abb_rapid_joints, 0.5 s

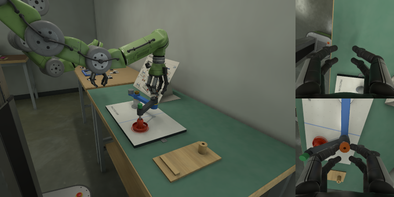R joints -16 38 14 57 127 140 119, 619 -38 166, 0 0 -100, 91 41 0, 22, tips 18 -19 147, 18 20 147, -18 19 146, -18 -18 146. L joints 34 -22 45 90 119 149 -78, 353 386 99, -1 1 -100, 95 30 0, 36, tips 18 26 146, 18 -26 146, -18 -26 147, -18 26 147. Torso joints 826. Base. Camera 311 -795 461, 30 88 -38, 95 -31 2
T_ROB_R: MoveAbsJ [-16.4,38.2,13.8,56.9,126.6,139.5,118.6], vmax, fine, tool0;
T_ROB_R: g_MoveTo 22.2;
T_ROB_R: Set_thumb [18.4,-18.6,146.9];
T_ROB_R: Set_index [18.4,19.6,146.6];
T_ROB_R: Set_middle [-18.4,18.6,146.2];
T_ROB_R: Set_ring [-18.4,-17.8,146.3];
T_ROB_L: MoveAbsJ [34.4,-22.2,45.0,90.3,118.5,149.0,-78.1], vmax, fine, tool0;
T_ROB_L: g_MoveTo 35.7;
T_ROB_L: Set_thumb [18.4,25.9,146.4];
T_ROB_L: Set_index [18.4,-25.8,146.5];
T_ROB_L: Set_middle [-18.4,-25.6,146.5];
T_ROB_L: Set_ring [-18.4,25.6,146.6];
Set_torso [825.8];
Set_base [0.0,0.0,0.0];

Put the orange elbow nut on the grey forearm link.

T_ROB_R: MoveAbsJ [-16.3,37.6,13.1,57.4,127.5,138.3,119.4], vmax, fine, tool0;
T_ROB_R: g_MoveTo 6.2;
T_ROB_R: Set_thumb [18.4,-12.9,144.8];
T_ROB_R: Set_index [18.4,11.1,144.6];
T_ROB_R: Set_middle [-18.4,13.2,144.2];
T_ROB_R: Set_ring [-18.4,-13.4,144.8];
T_ROB_L: Set_thumb [18.4,25.1,146.3];
T_ROB_L: Set_index [18.4,-26.1,146.4];
T_ROB_L: Set_middle [-18.4,-25.4,146.4];
T_ROB_L: Set_ring [-18.4,25.5,146.7];
Set_base [0.1,0.0,0.0];
